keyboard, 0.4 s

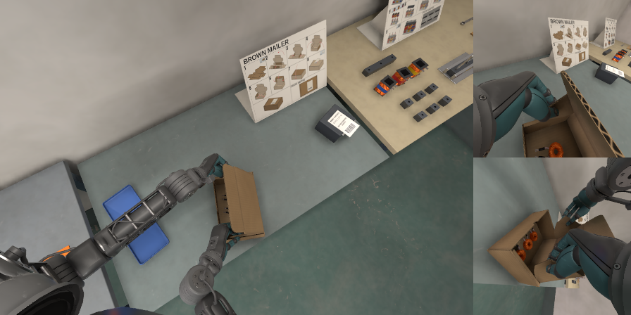R -3 805 38, 64 76 11, -16 0 99, 0, tips 15 39 124, 21 52 124, 3 52 126, -13 52 122. L -25 797 259, 66 75 -6, 7 -14 -99, 0, tips 15 -37 124, 22 -49 125, 5 -51 125, -13 -50 122. Base. Head 26 69. Camera 1737, 0 93 36, 100 0 0

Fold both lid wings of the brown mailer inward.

R> a4 f7 s1 i1 l4 index 0 1 2 L> a5 f6 s1 i1 l4 thumb 1 -1 0 ring 1 1 -1
